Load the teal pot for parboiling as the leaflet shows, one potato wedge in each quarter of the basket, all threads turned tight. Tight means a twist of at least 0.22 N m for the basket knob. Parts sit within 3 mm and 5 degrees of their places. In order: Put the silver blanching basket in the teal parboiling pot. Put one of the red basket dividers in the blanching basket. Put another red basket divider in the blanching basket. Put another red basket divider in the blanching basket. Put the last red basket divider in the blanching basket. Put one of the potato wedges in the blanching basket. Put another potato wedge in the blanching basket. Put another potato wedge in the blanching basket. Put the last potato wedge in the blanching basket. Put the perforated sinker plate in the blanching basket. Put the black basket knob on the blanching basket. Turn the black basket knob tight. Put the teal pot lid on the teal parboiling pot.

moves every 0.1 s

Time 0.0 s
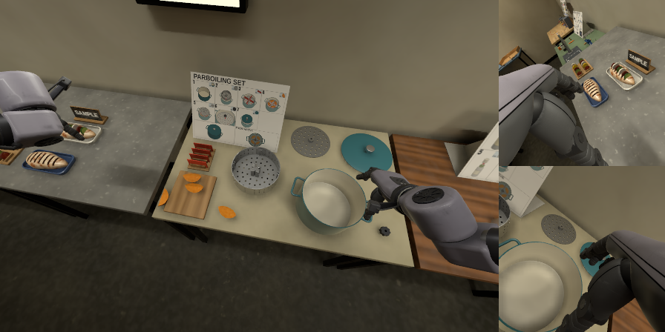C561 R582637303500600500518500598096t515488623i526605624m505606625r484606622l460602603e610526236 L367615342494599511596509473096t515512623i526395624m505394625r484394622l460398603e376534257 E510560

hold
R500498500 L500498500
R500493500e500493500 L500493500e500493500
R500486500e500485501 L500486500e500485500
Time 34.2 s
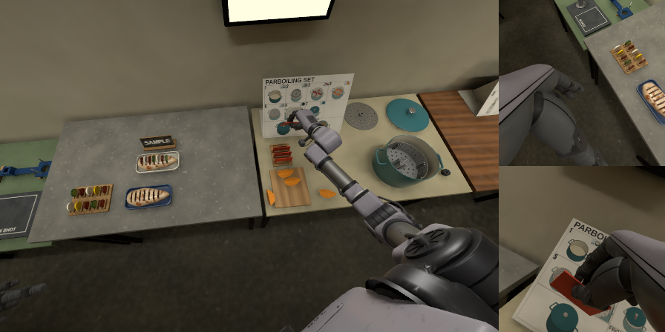C566 R552683382464584540482452586000t515540624i521554625m505552625r488541557l473539552e601642267 L389621233540586532590456506096t515512623i526395624m505394625r484394622l460398603e402554136 E465566

R501499500502499501500r500501499l500501499
hold
hold
hold
hold
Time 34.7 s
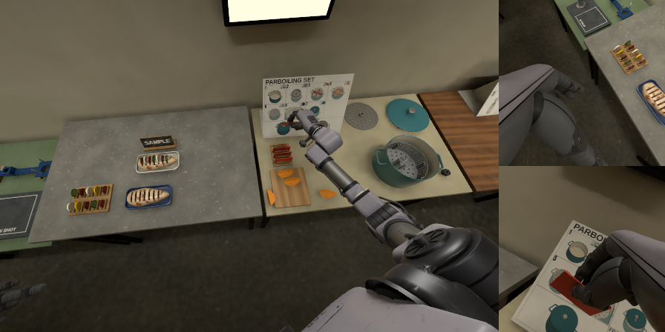C566 R552683382464584541482451585000t515540624i521554625m505552625r488542556l472540551e602642267 L389621233540586532590456506096t515512623i526395624m505394625r484394622l460398603e402554136 E465566

B499498496
B498491486
B495482473
B492474459
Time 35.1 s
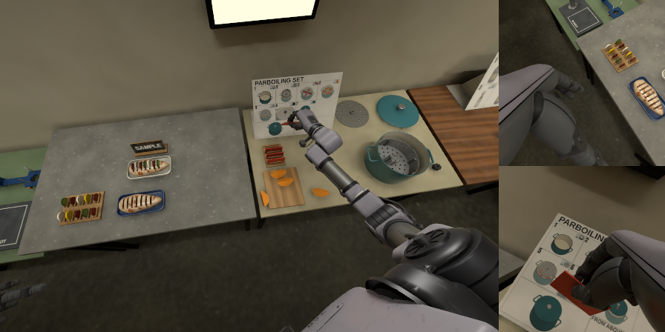C566 R550683384464584541483451585000t515540624i521554625m505552625r488542556l472540551e595642269 L384621237541586531590456504096t515512623i526395624m505394625r484394622l460398603e396554138 E465566

B489466446
B486460436
B485457431
B484455427
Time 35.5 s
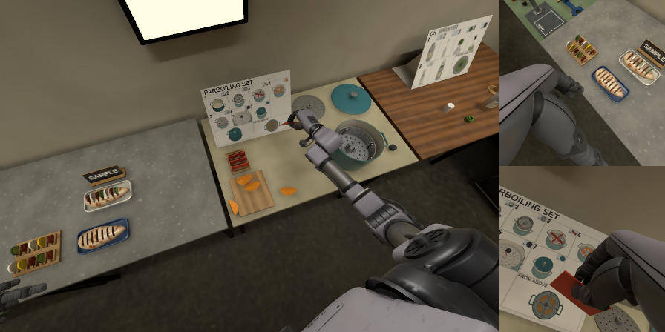C566 R555687383465584542484451586000t515540624i521554625m505552625r488542556l472540551e597645268 L388625238541586531590456503096t515512623i526395624m505394625r484394622l460398603e398557137 E465566

B484455426
B485457430
B487461437
B489467445
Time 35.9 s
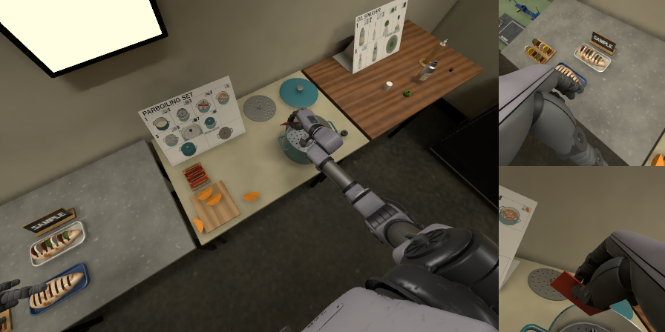C566 R550683383464584541482451585000t515540624i521554625m505552625r488542556l472540551e596642269 L386622235540586531590456505096t515512623i526395624m505394625r484394622l460398603e398554135 E465566

B491474457
B494481470
B497490485
hold
